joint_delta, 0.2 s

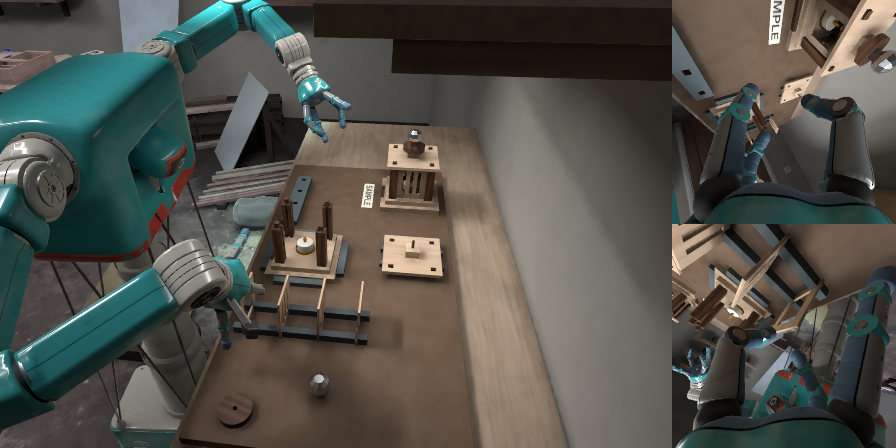R joints 9 72 -3 125 109 -76 -135, 328 -285 136, 3 66 -75, -99 10 5, 28, tips 0 -21 123, 94 0 110, 0 20 123, -94 0 110. L joints 91 82 -86 124 88 -36 -71, 471 191 218, 46 -52 -72, 75 66 0, 53, tips 0 33 124, 45 0 131, 0 -33 124, -94 0 111. Torso joints 485. Camera 519 -827 671, -3 81 -59, 100 3 -1

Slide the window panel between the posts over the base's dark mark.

R500500500500500500500501t500499500i502500498m500500500r498500498 L500500500500500500500499t500500500i478500498m500500500r497500497
